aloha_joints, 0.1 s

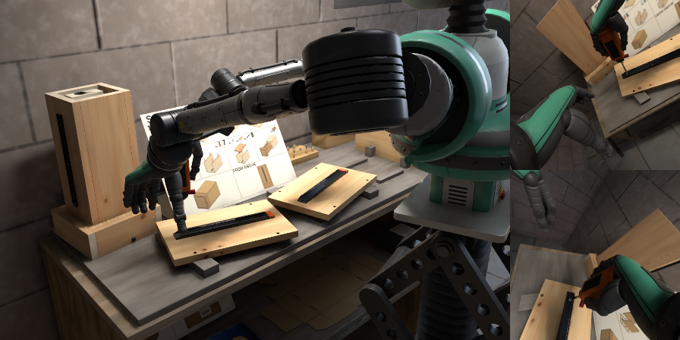R joints 88 -7 -92 65 63 -53 38, 513 232 1033, 5 4 -100, 74 67 6, 36, tips 14 20 124, 22 71 125, 4 71 125, -12 72 121, -28 85 110. L joints 35 111 -47 122 98 -34 2, 393 398 1041, -1 -1 -100, -97 26 1, 96, tips 15 12 123, 21 -106 124, 4 -106 125, -13 -107 122, -28 -104 102. Torso joints 339. Base. Camera -207 944 1454, 54 -75 -38, -82 -58 -3
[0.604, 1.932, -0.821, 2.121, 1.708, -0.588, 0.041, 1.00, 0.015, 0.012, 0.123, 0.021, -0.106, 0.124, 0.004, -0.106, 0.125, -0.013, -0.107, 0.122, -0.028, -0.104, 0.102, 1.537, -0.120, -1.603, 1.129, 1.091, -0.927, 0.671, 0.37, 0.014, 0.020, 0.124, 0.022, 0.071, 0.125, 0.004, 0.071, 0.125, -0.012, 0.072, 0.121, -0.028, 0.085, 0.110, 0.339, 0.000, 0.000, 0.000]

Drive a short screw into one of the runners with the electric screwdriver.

[0.602, 1.922, -0.815, 2.111, 1.708, -0.596, 0.038, 1.00, 0.015, 0.012, 0.123, 0.021, -0.106, 0.124, 0.004, -0.106, 0.125, -0.013, -0.107, 0.122, -0.028, -0.104, 0.102, 1.515, -0.129, -1.612, 1.101, 1.096, -0.917, 0.663, 0.22, 0.019, 0.060, 0.109, 0.020, 0.050, 0.119, 0.005, 0.059, 0.122, -0.012, 0.066, 0.120, -0.028, 0.086, 0.110, 0.338, 0.000, 0.000, 0.000]
